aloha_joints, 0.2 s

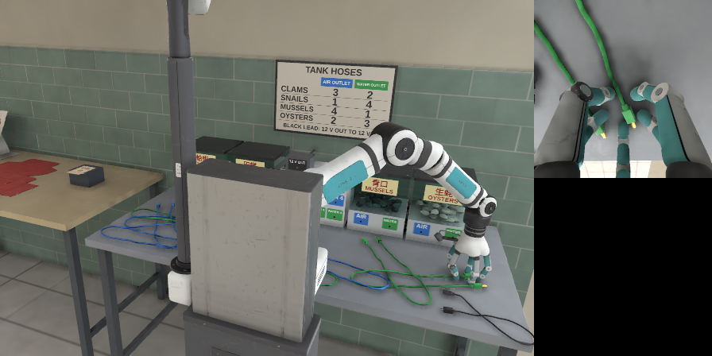R joints 48 55 72 0 53 5, 502 -493 15, 1 0 -100, 60 -80 1, 48, tips 0 -32 147, 30 -10 146, 18 25 147, -19 27 147, -30 -10 147. Torso joints 619. Base. Camera -824 -307 751, 88 34 -34, 37 -93 2
[0.842, 0.958, 1.252, 0.006, 0.922, 0.082, 0.30, 0.000, -0.032, 0.147, 0.030, -0.010, 0.146, 0.018, 0.025, 0.147, -0.019, 0.027, 0.147, -0.030, -0.010, 0.147, 0.619, 0.000, 0.000, 0.000]

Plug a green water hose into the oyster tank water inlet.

[0.840, 0.951, 1.276, 0.006, 0.906, 0.075, 0.31, 0.000, -0.036, 0.148, 0.029, -0.010, 0.146, 0.018, 0.025, 0.147, -0.018, 0.027, 0.147, -0.029, -0.010, 0.147, 0.619, 0.000, 0.000, 0.000]
